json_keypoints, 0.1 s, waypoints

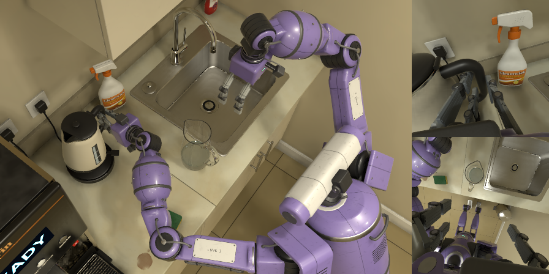R 485 -71 1377, 0 0 -100, 0 -100 0, 128. L 915 126 1066, 94 -8 -33, -9 -100 -2, 25. Camera 210 599 2339, 25 -43 -87, -81 -59 7
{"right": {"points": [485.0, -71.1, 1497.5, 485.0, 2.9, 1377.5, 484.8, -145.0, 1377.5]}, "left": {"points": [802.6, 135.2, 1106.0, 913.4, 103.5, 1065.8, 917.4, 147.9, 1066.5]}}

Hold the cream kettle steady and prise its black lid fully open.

{"right": {"points": [482.7, -71.6, 1498.0, 482.9, 2.5, 1378.1, 482.7, -145.5, 1378.0]}, "left": {"points": [739.2, 160.5, 1196.6, 842.8, 114.9, 1155.3, 849.9, 133.5, 1157.6]}}
